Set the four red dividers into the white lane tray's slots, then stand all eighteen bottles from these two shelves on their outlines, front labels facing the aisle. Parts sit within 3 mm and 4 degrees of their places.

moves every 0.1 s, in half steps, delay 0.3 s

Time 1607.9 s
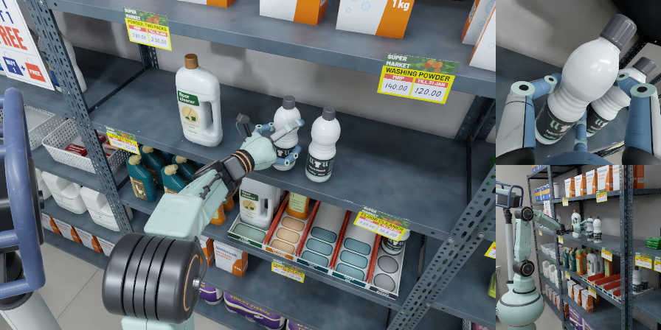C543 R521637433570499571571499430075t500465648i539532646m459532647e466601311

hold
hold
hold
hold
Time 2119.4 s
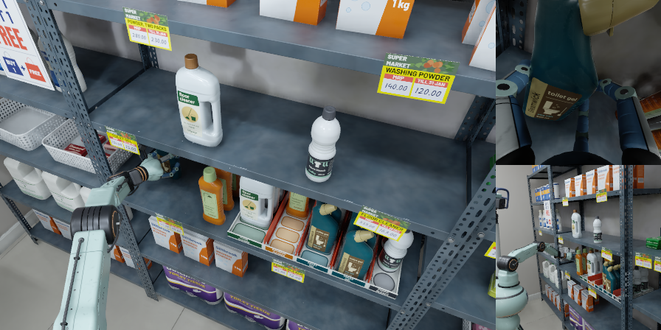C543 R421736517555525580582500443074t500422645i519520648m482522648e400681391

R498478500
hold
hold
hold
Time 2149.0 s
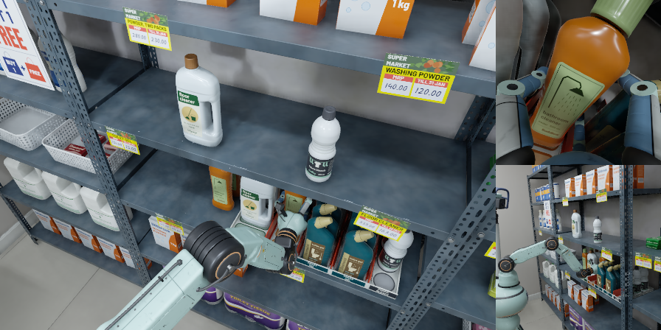C543 R540728454533499594594502467091t500445648i544528647m455529647e478662360

R500498500
R500500502
R500502500
R500502500
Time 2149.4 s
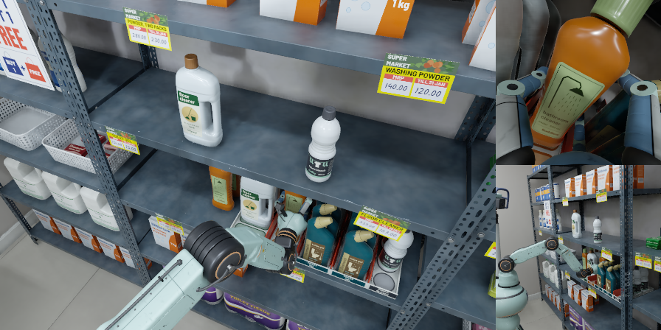C543 R540728454533499594594502467091t500445648i544528647m455529647e478662360

hold
hold
hold
Rt500483498i514508499m487507499
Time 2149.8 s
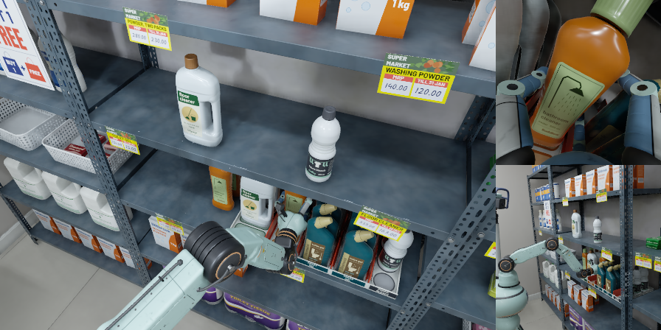C543 R540728455533499594594502467091t500445648i544528647m455529647e478662360

Rt500476496i519511497m483510498
Rt500471492i520511496m480512496
R498504498t500482495i516509496m486508497
Rt500497500i505502500m496501500
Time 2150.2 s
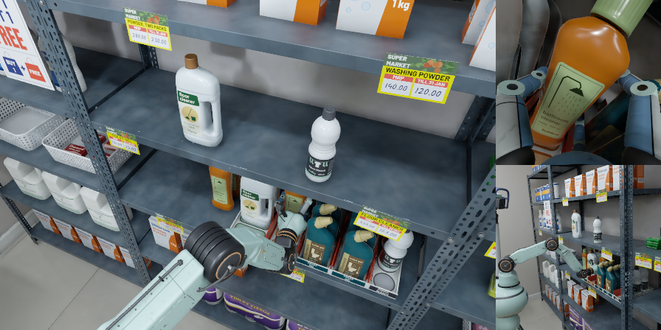C543 R540729455533499594594502467093t500443648i545529647m454529647e478662360

Rt500505504i499499502m502498502
Rt500511507i495497503m504497503
Rt500517506m504498502
Rt500512502i498498501m502498501
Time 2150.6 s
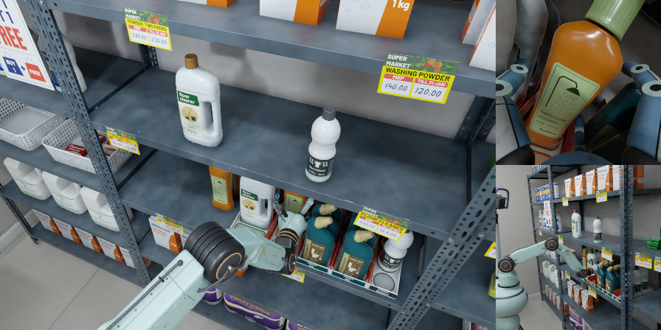C543 R541728454533499594594502467140t500419644i566540644m435540644e478662360

Rt500503498
Rt500496497m500498500
Rt500495497i500499500
Rm499499500
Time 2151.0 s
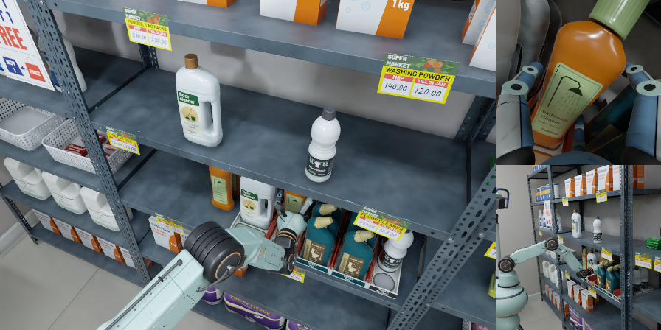C543 R540728455533499594594502467123t500435650i561537647m439537647e478662360

hold
hold
hold
hold
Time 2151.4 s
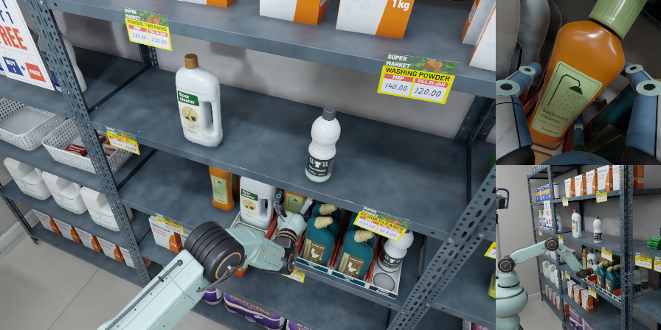C543 R540729455533499594594502467124t500431647i562536647m439535647e478662360

hold
hold
hold
hold
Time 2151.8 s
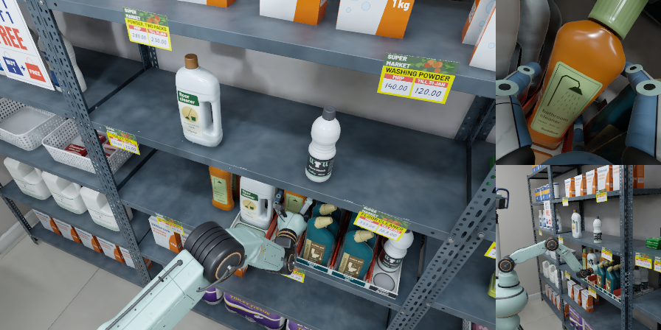C543 R540729455533499594594502467125t500431646i562536647m439535647e478662360

hold
R496500481
R490500463
R483500452
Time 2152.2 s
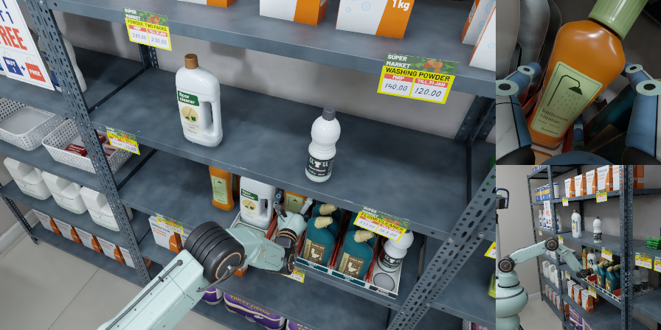C543 R540729455533499594594502467125t500431646i562536647m439535647e478662360

R473502451
R460504459500502500500
R447504472
R433504487500502500500
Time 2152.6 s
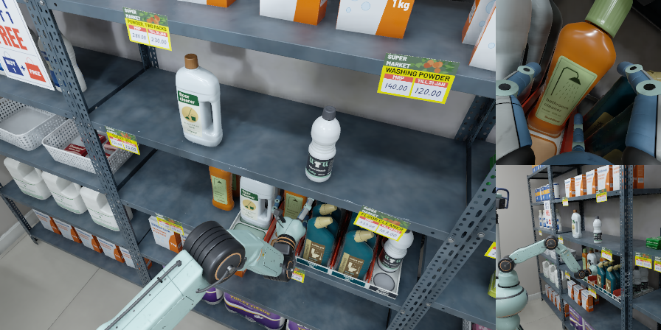C543 R538729448533499594594502467125t500431646i562536647m439535647e478659358

R422502499t500495500
R419498505500502500500t500498500
R419496507500504500500
R421498509t500501500
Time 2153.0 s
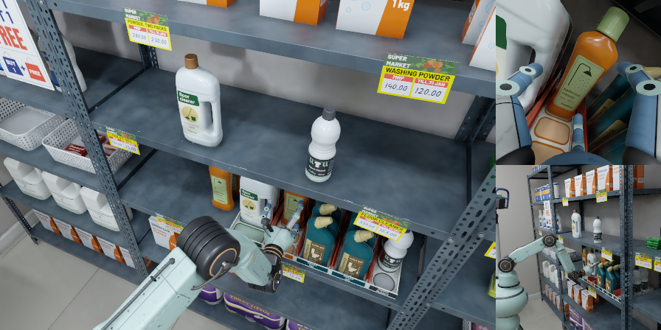C543 R527730441535499594594502465124t500432647i562536647m438535647e475653358

R422500512500502498500
R414500513500502500500
R402502515500504500500
R397504519
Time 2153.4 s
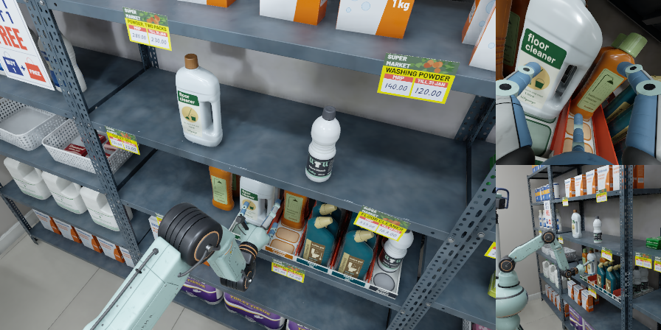C543 R509729442537499593593502463125t500430647i562536647m438535647e465649363

R397504523500504500500
R400504527500504500500
R410504530500504500500
R436502533
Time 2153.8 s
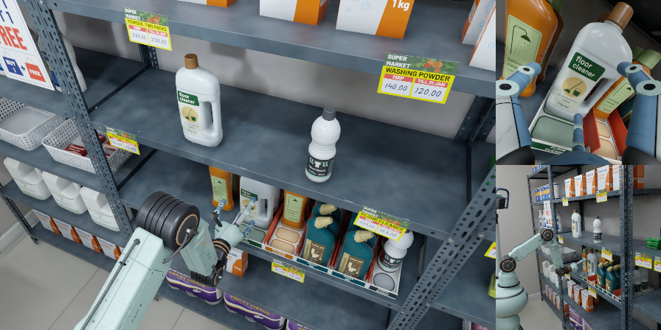C543 R488730446539499592592502461125t500431647i562536647m438535647e453647370

R462502532500502502500
R484502520
hold
hold
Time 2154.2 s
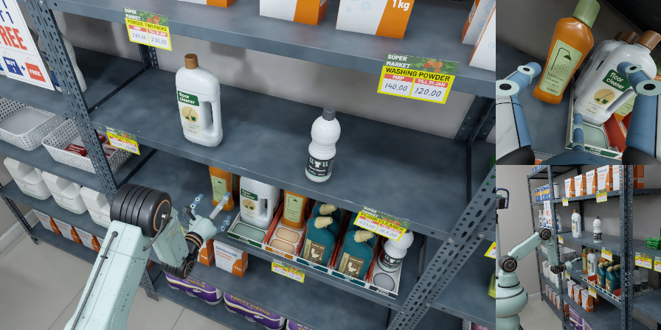C543 R469730453541499591591502459125t500431647i562536647m438535647e438647376

hold
hold
Rt500497500i501500500m499501500
hold
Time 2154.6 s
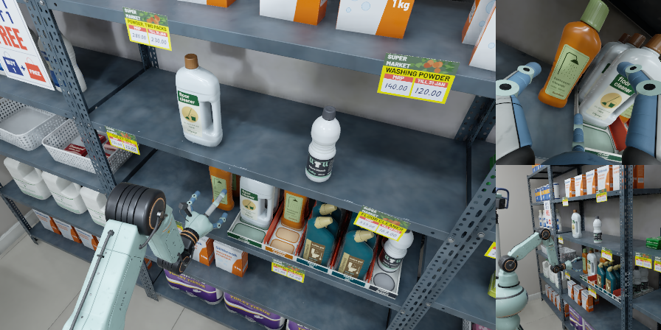C543 R467731455542500591591503458125t500431647i562536647m438535647e436647377

Rm499501500
Rt500499500
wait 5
R508500521498498500500
R515498544498496500500
R522498557500496500500
R524500559500496500500
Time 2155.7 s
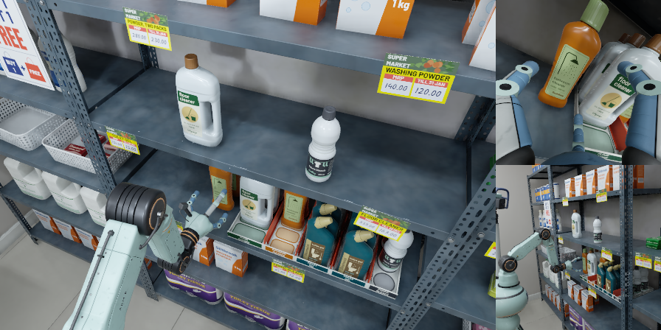C543 R467731455542500591591503458129t500427647i562536647m437536647e436647377

R524500557
R523500551
R519498544
R514500536
